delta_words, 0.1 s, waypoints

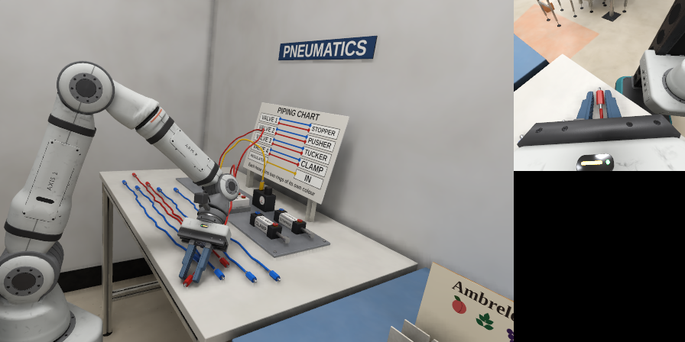R -99 403 637, -17 68 -72, -97 0 24, 20. Base. Camera 1240, 3 24 97, 99 -11 0

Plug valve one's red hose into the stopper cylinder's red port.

R right 0 tipaway 0 close 20 B499500500
